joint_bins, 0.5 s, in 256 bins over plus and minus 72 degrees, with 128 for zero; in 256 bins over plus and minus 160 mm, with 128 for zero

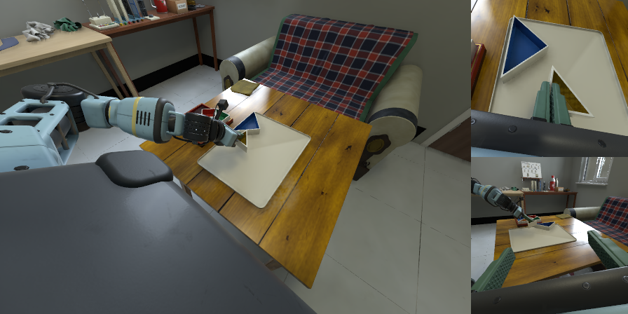R joints 44 33 23 117 112 -79 119, 469 -281 897, 36 93 -7, 91 -33 27, 110. L joints 93 73 -78 125 -156 48 68, 561 318 722, 77 -11 -63, -13 -99 1, 3. Torso joints 252. Base. Head 40 52. Camera 218 48 1144, 47 40 -79, 64 -77 0

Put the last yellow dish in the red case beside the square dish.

128 128 128 128 128 128 128 255 130 128 131 111 128 140 145 0 128 128 128 128 128 128
